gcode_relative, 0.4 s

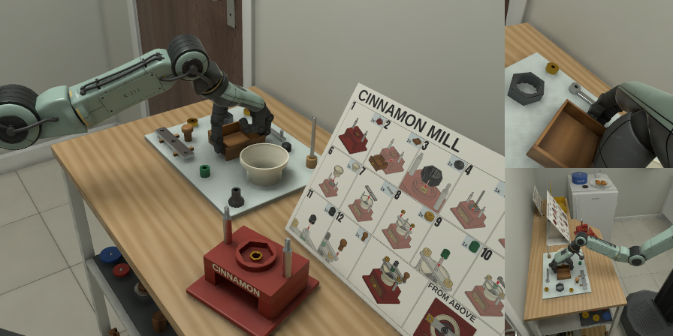R 731 -264 38, 0 0 -100, 99 -14 0, 85, tips 20 4 149, 31 108 150, 8 108 150, -13 48 80. Base. Camera 47 -1087 668, 55 63 -55, 75 -66 0

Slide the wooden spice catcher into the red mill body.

G91 G1 X0.1 Y-0.1 Z8.7 A0.0 B0.0 C0.0 S67.9
M100 (thumb) 1.0 13.9 -0.6
M100 (index) -0.6 -8.5 -0.1
M100 (middle) -0.1 -7.4 -0.7
M100 (ring) 0.0 0.1 -4.7
